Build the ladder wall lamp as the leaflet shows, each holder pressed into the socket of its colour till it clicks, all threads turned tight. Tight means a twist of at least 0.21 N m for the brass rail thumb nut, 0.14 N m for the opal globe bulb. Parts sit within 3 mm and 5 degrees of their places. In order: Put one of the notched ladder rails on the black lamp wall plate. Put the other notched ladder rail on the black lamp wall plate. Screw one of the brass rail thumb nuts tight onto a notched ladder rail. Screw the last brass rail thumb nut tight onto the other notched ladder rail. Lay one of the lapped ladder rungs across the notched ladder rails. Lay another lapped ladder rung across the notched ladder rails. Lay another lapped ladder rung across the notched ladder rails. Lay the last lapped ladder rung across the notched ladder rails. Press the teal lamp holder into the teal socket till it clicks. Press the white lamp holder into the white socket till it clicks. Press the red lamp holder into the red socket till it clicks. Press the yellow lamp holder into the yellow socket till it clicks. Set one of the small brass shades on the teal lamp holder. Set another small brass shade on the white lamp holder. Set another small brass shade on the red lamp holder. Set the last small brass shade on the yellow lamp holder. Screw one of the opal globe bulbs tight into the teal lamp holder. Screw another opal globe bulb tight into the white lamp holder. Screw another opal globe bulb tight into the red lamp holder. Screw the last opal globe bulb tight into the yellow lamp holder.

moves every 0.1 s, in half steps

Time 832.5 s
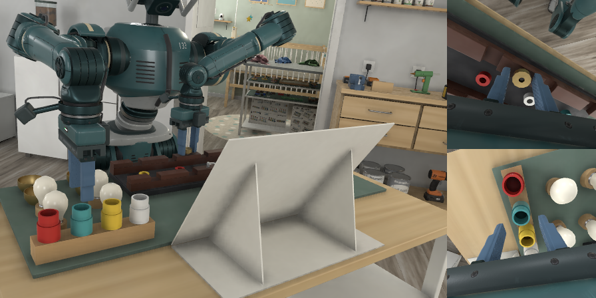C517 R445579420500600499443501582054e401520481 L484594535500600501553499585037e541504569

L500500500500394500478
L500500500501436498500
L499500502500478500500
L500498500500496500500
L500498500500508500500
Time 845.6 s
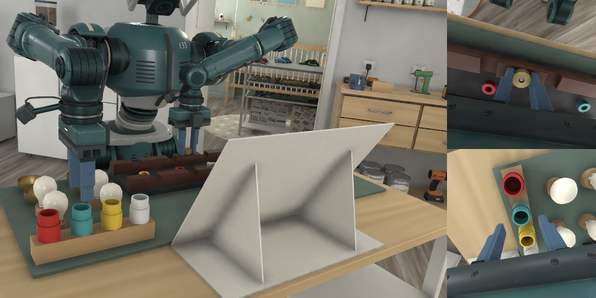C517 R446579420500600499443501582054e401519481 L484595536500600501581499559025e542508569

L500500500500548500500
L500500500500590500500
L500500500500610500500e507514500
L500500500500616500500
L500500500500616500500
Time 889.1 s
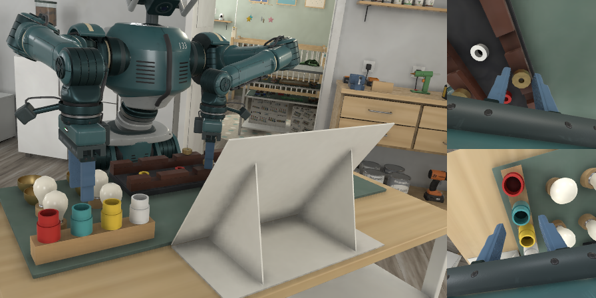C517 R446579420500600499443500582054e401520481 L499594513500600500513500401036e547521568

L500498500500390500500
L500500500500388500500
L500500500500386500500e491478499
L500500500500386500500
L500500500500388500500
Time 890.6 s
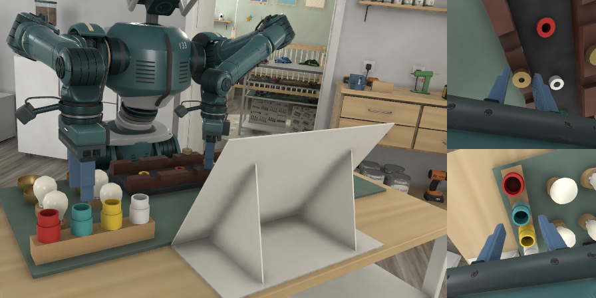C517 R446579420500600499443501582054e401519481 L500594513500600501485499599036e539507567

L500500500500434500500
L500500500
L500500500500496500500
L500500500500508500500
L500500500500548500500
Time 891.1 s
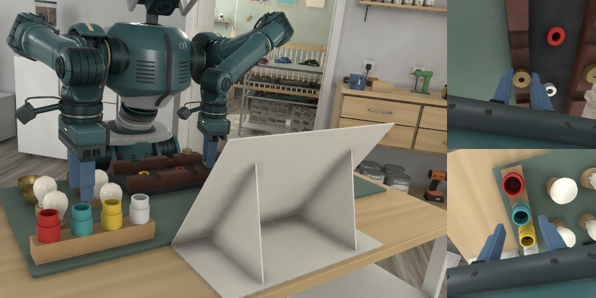C517 R446579420500600499443501582054e401519481 L500594513500600501472499596027e538505567

L500500500500592500500e510516500
L500500500500612500500
L500500500500614500500
L500500500500616500500
L500500500500616500500
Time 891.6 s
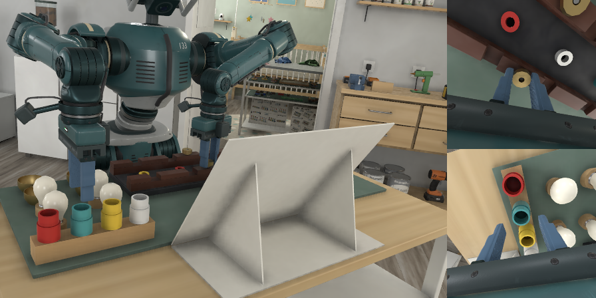C517 R446579420500600499443501582054e401519481 L499594513501600501569499572027e542511567

L500500500500616500500
L500500500500614500500
L500500500500614500500e507516500
L500500500500616500500
L500500500500616500500
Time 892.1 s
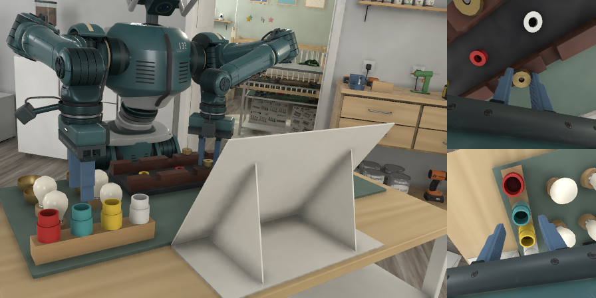C517 R446579420500600499443501582054e401520481 L499594513501600501596499473027e545516567

L500500500500616500500
L500500500500616500500e506512502
L500500500500616500500
L500500500500616500500
L500500500500616500500
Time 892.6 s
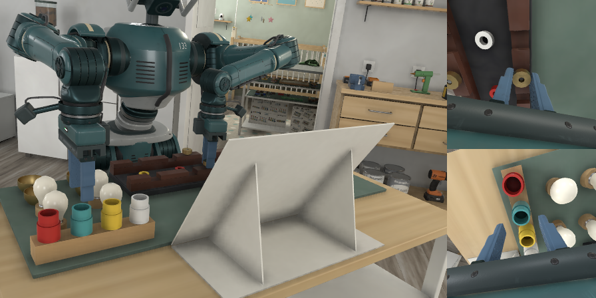C517 R446579420500600499443501582054e401520481 L499594513500600500522500402027e547520568

L500500500500616500500e503510500
L500500500500616500500
L500500500500616500500
L500500500500616500500
L500500500500614500500
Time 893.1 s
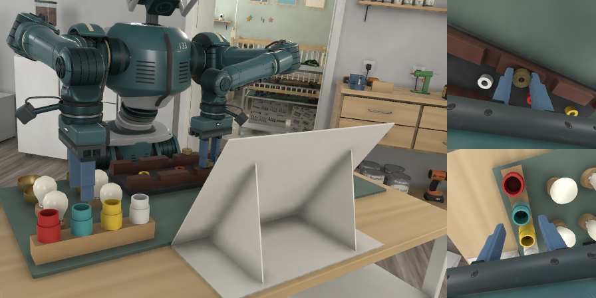C517 R446579420500600499443501582054e401519481 L499594513500600500423500436027e548524568

L500500500500614500500e502504501
L500500500500616500500
L500500500500618500500
L500500500500614500500
L500500500500608500500
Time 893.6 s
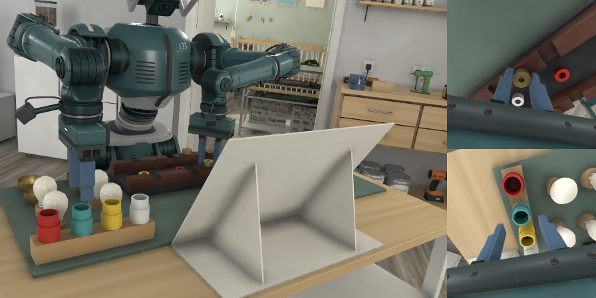C517 R446579420500600499443501582054e401520481 L499594513500600501407500536027e548527568

L500500500500566500500
L500500500500524500500
L498500499500504500500
hold
L500500500500500500510
L500500500500500500509
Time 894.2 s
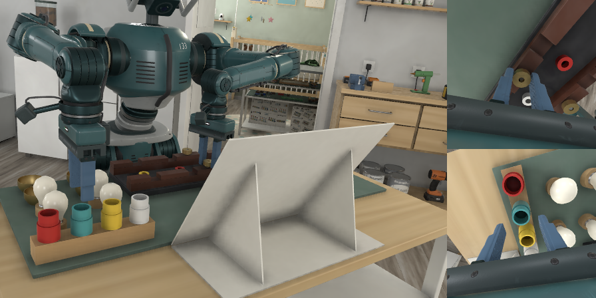C517 R446579420500600499443501582054e401520481 L499594513500600501416500554028e549527568

hold
hold
L500500500500492500500
L500500500500452500500
L500500500500412500500e499486502
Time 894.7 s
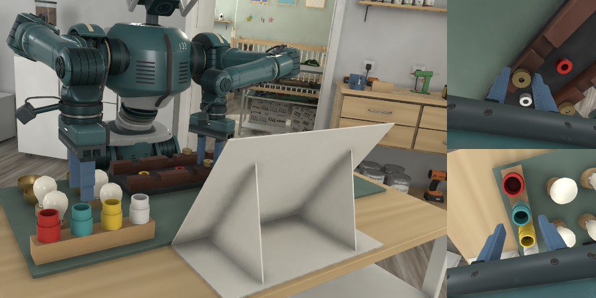C517 R446579420500600499443501582054e401520481 L499594513500600501409500541036e549527568

L500500500500394500500
L498500499500388500500
L500500500500386500500
L500500500500386500500
L500500500500388500500
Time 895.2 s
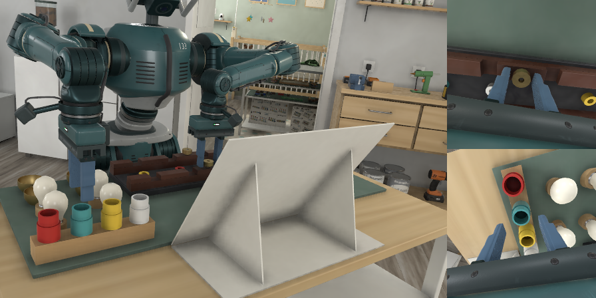C517 R446579420500600499443501582054e401520481 L499594513500600500418500443036e548524568

L500500500500388500500e497486500
L500500500500386500500
L500500500500386500500
L500502500500388500500
L500500500500388500500e494484498
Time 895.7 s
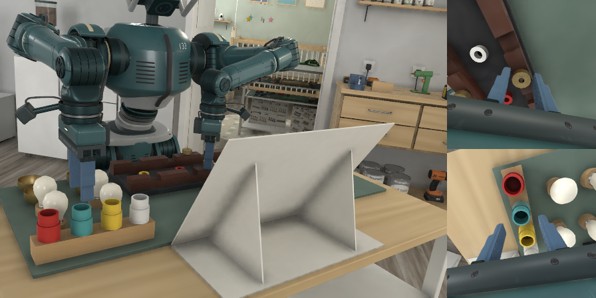C517 R446579420500600499443501582054e401520481 L499595513501600500510500401036e547522568

L500498500500388500500
L500500500500386500500
L500500500500388500500
L500500500498388499500
L500500500498388499500e491480499
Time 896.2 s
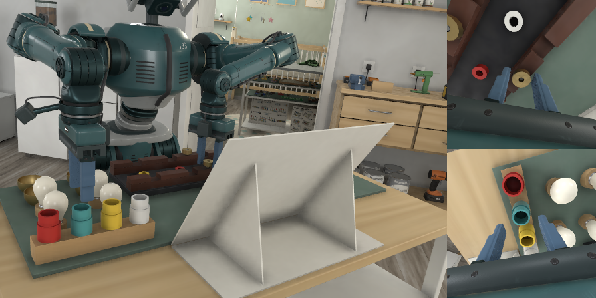C517 R446579420500600499443500582054e401520481 L499595513501600500591499460036e545518567

L500500500500388500500
L500498500500388500500
L500500500500388500500
L500500500500388500500e488478499
L500500500500388500500
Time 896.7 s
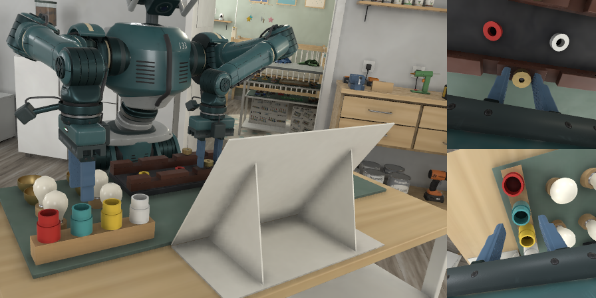C517 R446579420500600499443500582054e401520481 L499595513501600501580499560036e543512567

L500500500500386500500
L500500500500388500500
L500500500500388500500
L499500502500396500479
L500500500500436500500
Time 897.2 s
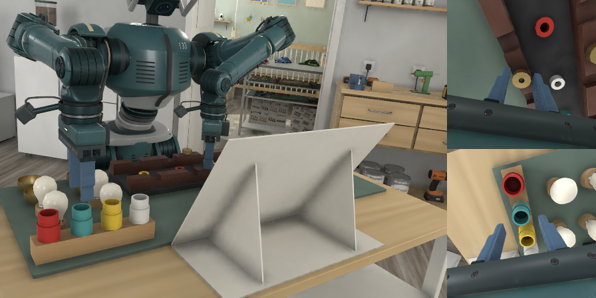C517 R446579420500600499443501582054e401520481 L499595513500600501489499599033e540507567

L500500500500478500500
L500500500500496500500
L500500500500508500500
L500500500500548500500
L500500500500590500500e510516500
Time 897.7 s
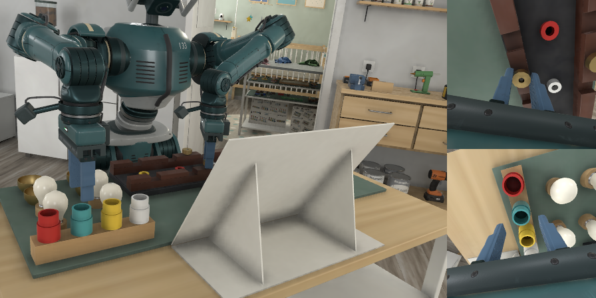C517 R446579420500600499443501582054e401520481 L499595513500600501493499600027e540507567

L500500500500610500500
L500500500500610500500
L500500500500610500500
L500500500500614500500
L500500500500614500500
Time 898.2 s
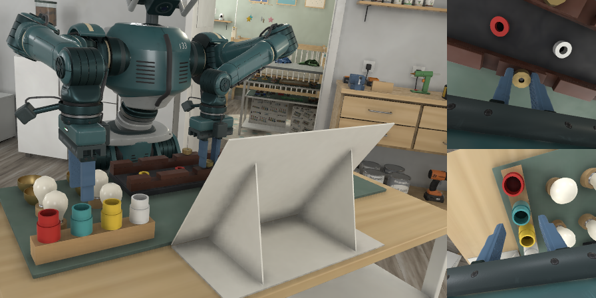C517 R446579420500600499443501582054e401520481 L499595513501600501583499556027e543513567

L500500500500614500500e507514500
L500500500500614500500
L500500500500614500500
L500500500500612500500
L500500500500610500500
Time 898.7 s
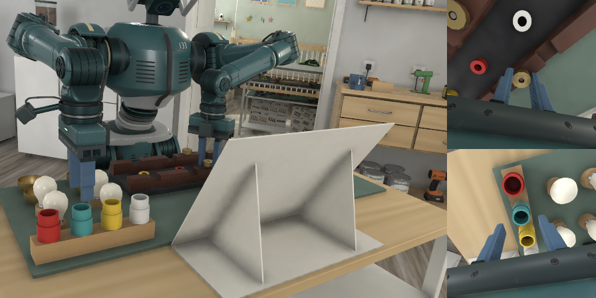C517 R446579420500600499443501582054e401519481 L499595513501600500589500455027e546518568

L500500500500612500500
L500500500500612500500e501510498
L500500500500612500500
L500500500500614500500
L500500500500612500500
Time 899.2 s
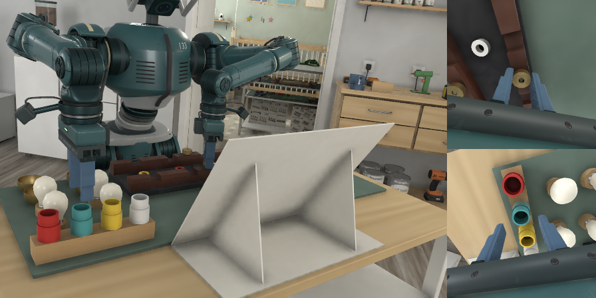C517 R446579420500600499443500582054e401520481 L499595513500600500504500400027e547522568

L500500500500612500500
L500500500500612500500e503504502
L500500500500614500500
L500500500500612500500
L500500500500612500500
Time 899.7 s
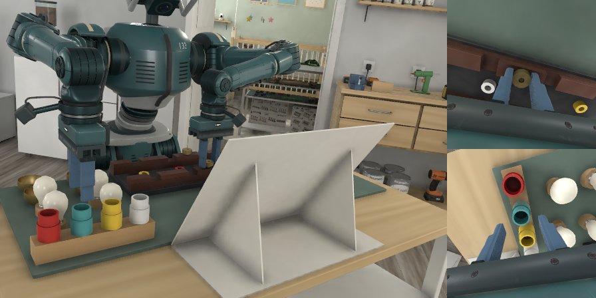C517 R446579420500600499443501582054e401520481 L499595513500600500415500447027e548525568

L500500500500612500500
L500500500500612500500
L500500500500614500500e502504501
L500500500500606500500
L500500500500566500500
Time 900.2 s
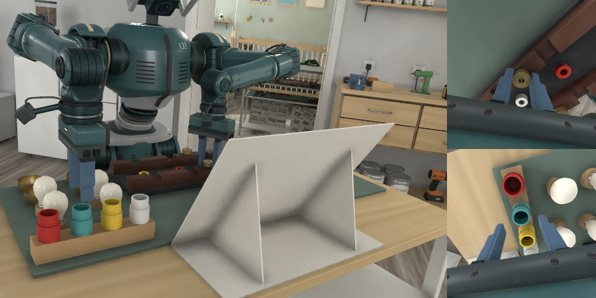C517 R446579420500600499443501582054e401520481 L499595513500600501411500546027e548527568

hold
hold
hold
L500500500500500500510
L500500500500500500509
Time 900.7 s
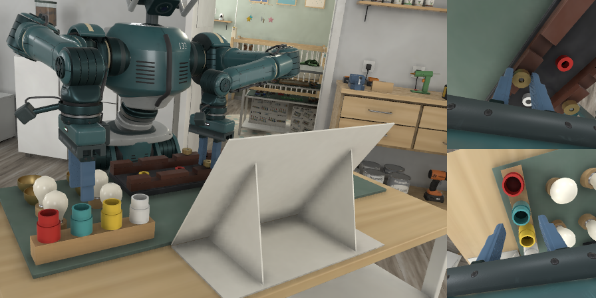C517 R446579420500600499443501582054e401520481 L499595513500600501416500555032e548527568

hold
hold
L500500500500474500500
L500500500500430500500
L500500500500398500500
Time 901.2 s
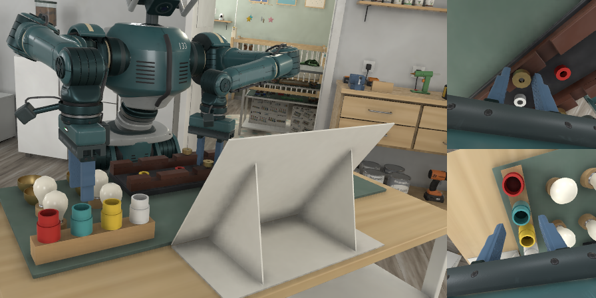C517 R446579420500600499443501582054e401520481 L499595513500600501403500524036e548527568

L500500500500390500500
L500500500500388500500e499486502
L499500502500386500500
L500500500500386500500
L500500500500388500500
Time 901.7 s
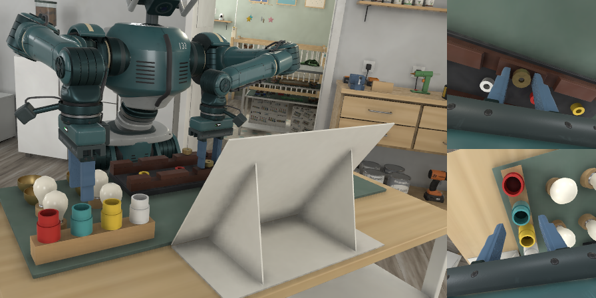C517 R446579420500600499443501582054e401520481 L499595513500600500431501427036e548524568

L500500500500388500500
L500500500500386500500e496484499
L500500500500388500500
L500500500498388499500
L500500500500388500500
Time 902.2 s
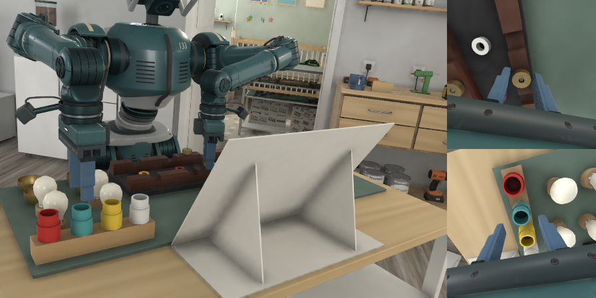C517 R446579420500600499443501582054e401520481 L499595513501600500530500404036e547521568

L500500500500386500500
L500500500500386500500e494480501
L500500500500386500500
L500498500500388500500
L500500500500390500500
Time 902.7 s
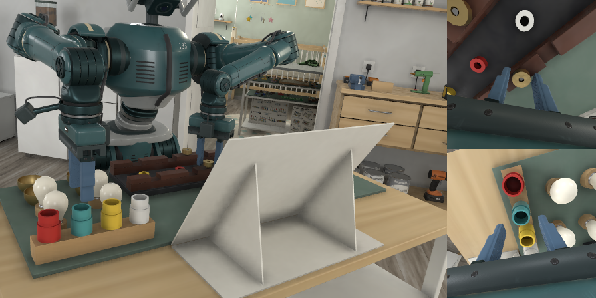C517 R446579420500600499443501582054e401520481 L499595513500600501598500479036e545517567

L500500500500388500500
L500500500500386500500
L500500500500388500500
L500500500501386498500e487476498
L500500500501388498500
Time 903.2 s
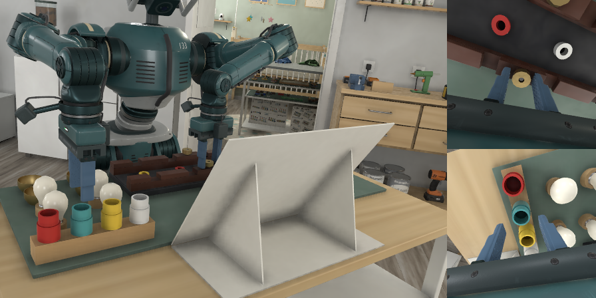C517 R446579420500600499443501582054e401519481 L499595513501600501566499575036e543513567

L500500500500388500500
L500500500500388500500
L500500500500388500500
L500500500500412500479
L500500500500458500500
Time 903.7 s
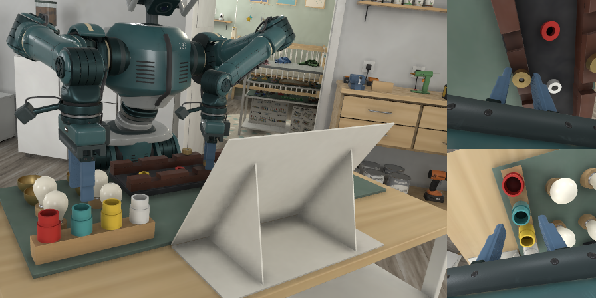C517 R446579420500600499443501582054e401519481 L500595513500600501481499598028e540508567

L500500500500490500500
hold
L500500500500526500500
L500500500500570500500
L500500500500600500500e509514501
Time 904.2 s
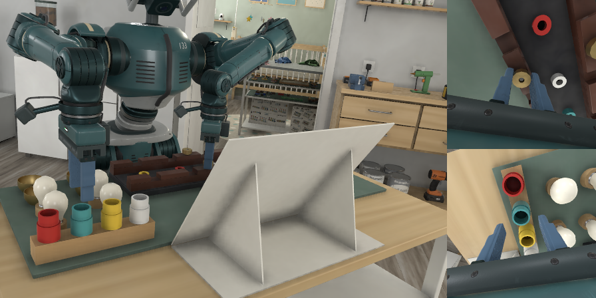C517 R446579420500600499443500582054e401519481 L500595513500600501513499599027e541509567

L500500500500610500500
L500500500500614500500
L500500500500614500500
L500500500500612500500
L500500500500612500500
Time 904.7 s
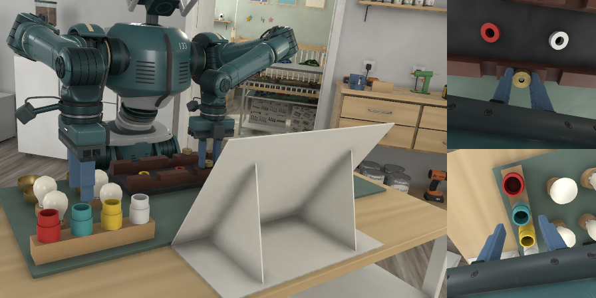C517 R446579420500600499443501582054e401520481 L499595513501600501593499537027e544514567

L500500500500614500500
L500500500500614500500e508510503
L500500500500612500500
L500500500500612500500
L500500500500612500500
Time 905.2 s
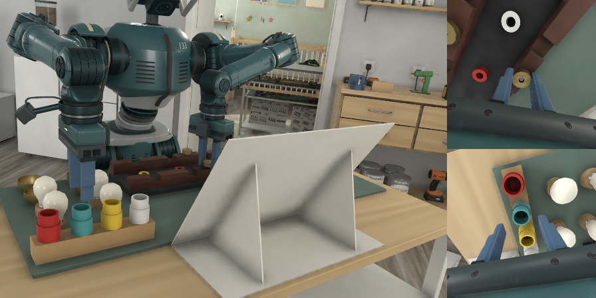C517 R446579420500600499443501582054e401520481 L499595513501600500578499437027e546519567

L500500500500612500500
L500500500500612500500
L500500500500612500500e503510500
L500500500500612500500
L500500500500612500500
